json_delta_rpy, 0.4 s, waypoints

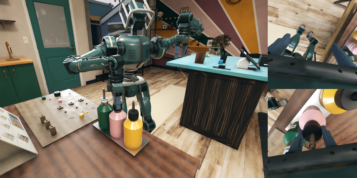R 481 -297 988, 0 1 -100, 99 -15 0, 45. L 401 142 1194, 0 0 -100, 47 -88 0, 110. Base. Camera 1031 -466 1307, -84 39 -38, 42 91 2

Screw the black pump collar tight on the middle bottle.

{"right": {"position": {"x": -0.8, "y": 1.1, "z": 0.1}, "rotation": {"roll": -0.2, "pitch": 0.5, "yaw": -26.7}, "grip": 0.36}, "left": {"position": {"x": -0.2, "y": 0.3, "z": 0.0}}}
